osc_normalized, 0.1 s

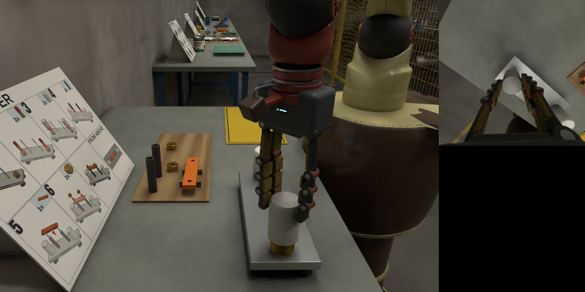R 493 333 131, -2 -1 -100, 41 -91 0, 47. Camera 731 699 410, -30 -86 -41, -94 33 0

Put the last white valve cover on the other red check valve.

[0.005, -0.001, -0.014, 0.000, 0.000, 0.000, 0.44]
